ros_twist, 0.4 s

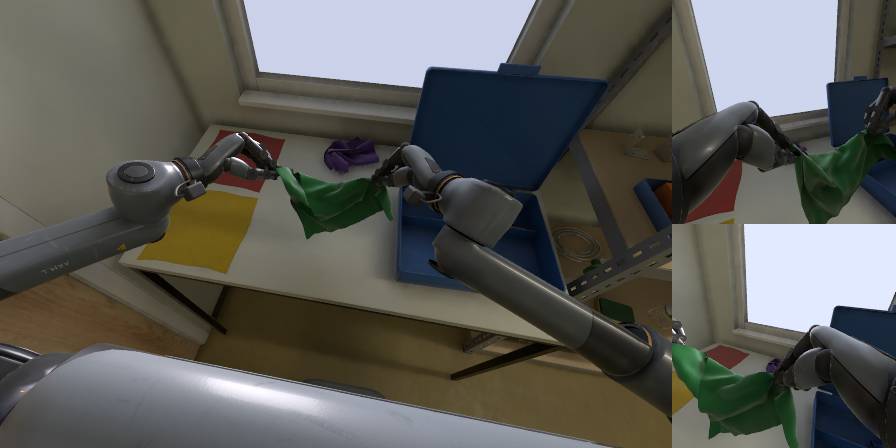R 514 -5 1066, 22 60 -77, 95 4 31, 0, tips 15 41 125, 23 47 124, 6 53 126, -13 47 121. L 493 206 1074, 32 -63 -71, -91 -1 -41, 0, tips 17 -38 125, 24 -52 125, 6 -52 125, -13 -48 121. Base. Head 10 56. Camera 120 12 1478, 55 10 -83, 17 -99 0

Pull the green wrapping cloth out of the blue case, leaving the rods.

right_twist: {linear: {x: -0.002, y: 0.043, z: -0.069}, angular: {x: 0.31, y: 0.21, z: 0.04}}
right_gripper: {position: 0.000}
right_thumb: {thumb_x: 0.000, thumb_y: 0.000, thumb_z: 0.000}
right_index: {index_x: 0.000, index_y: 0.000, index_z: 0.000}
right_middle: {middle_x: 0.000, middle_y: 0.000, middle_z: 0.000}
right_ring: {ring_x: 0.000, ring_y: 0.000, ring_z: 0.000}
left_twist: {linear: {x: 0.006, y: -0.014, z: 0.120}, angular: {x: 0.33, y: -0.28, z: 0.17}}
left_gripper: {position: 0.000}
left_thumb: {thumb_x: 0.000, thumb_y: 0.000, thumb_z: 0.000}
left_index: {index_x: 0.000, index_y: 0.000, index_z: 0.000}
left_middle: {middle_x: 0.000, middle_y: 0.000, middle_z: 0.000}
left_ring: {ring_x: 0.000, ring_y: 0.000, ring_z: 0.000}
cmd_vel: {linear: {x: 0.000, y: 0.000}, angular: {z: 0.000}}
head: {pan: 0.00, tilt: 0.00}
